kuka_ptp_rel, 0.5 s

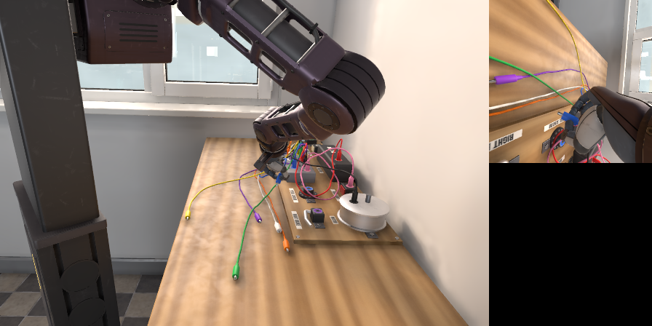R joints 37 52 -87 116 8 -43 -8, 388 -122 83, 55 -27 -79, 12 96 -24, 0, tips 14 30 89, 15 48 91, 5 38 53, -9 36 47, -18 35 42. Torso joints 818. Base. Camera -185 -641 420, 60 71 -36, 77 -64 3

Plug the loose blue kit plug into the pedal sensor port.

PTP_REL {A1 -16.69, A2 -12.04, A3 17.55, A4 -14.78, A5 -47.89, A6 -3.50, A7 25.90}
GRIP(0.0)
